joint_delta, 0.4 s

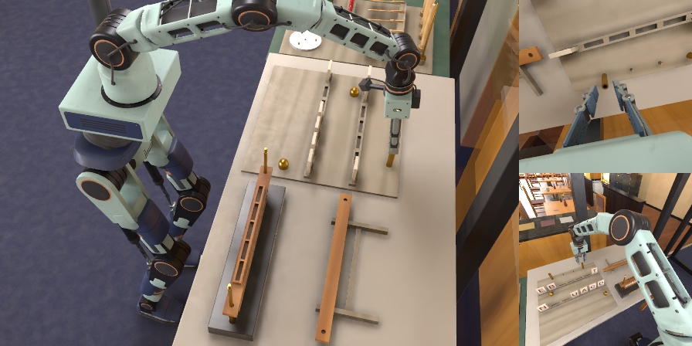R joints 6 59 24 64 -26 54 19, 698 75 105, 13 0 -99, -2 100 0, 36. Torso joints 414. Base. Camera 565 -934 1145, -14 62 -77, 98 22 0

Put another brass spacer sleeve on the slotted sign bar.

R497517496488498492498500 B500500500
